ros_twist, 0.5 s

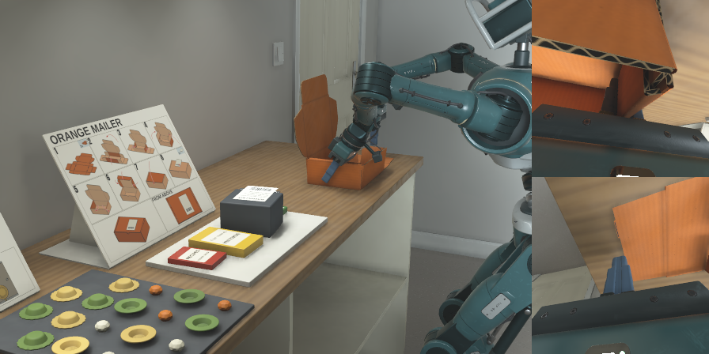R 491 -275 52, 0 0 -100, 1 100 0, 0. L 507 126 27, 52 1 -85, 0 100 1, 10. Base. Camera -133 1888 548, 41 -87 -27, -90 -43 0

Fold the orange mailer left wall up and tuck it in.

right_twist: {linear: {x: 0.000, y: 0.000, z: 0.000}, angular: {x: 0.00, y: 0.00, z: 0.00}}
right_gripper: {position: 0.000}
left_twist: {linear: {x: 0.000, y: -0.001, z: -0.017}, angular: {x: 0.00, y: 0.00, z: 0.00}}
left_gripper: {position: 0.000}
cmd_vel: {linear: {x: 0.000, y: 0.000}, angular: {z: 0.000}}
